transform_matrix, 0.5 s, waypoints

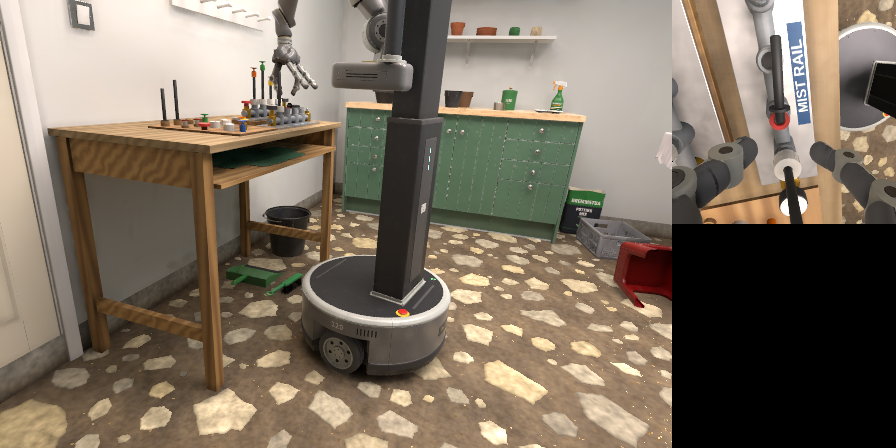R 499 -40 985, -9 4 -100, -100 -1 9, 48, tips 0 -37 176, 30 124 157, 0 35 178, -30 121 160. Base. Camera -606 1357 999, 48 -81 -32, -85 -52 5
matrix: 0.007 -0.996 -0.090 0.499 -0.999 -0.011 0.043 -0.040 -0.044 0.090 -0.995 0.985; gripper: 0.048; thumb: 0.000 -0.037 0.176; index: 0.030 0.124 0.157; middle: 0.000 0.035 0.178; ring: -0.030 0.121 0.160
base: 0.000 0.000 0.000

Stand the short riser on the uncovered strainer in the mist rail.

matrix: 0.453 -0.873 -0.182 0.473 -0.857 -0.482 0.183 0.114 -0.247 0.073 -0.966 0.990; gripper: 0.049; index: 0.030 0.125 0.157; ring: -0.030 0.126 0.156
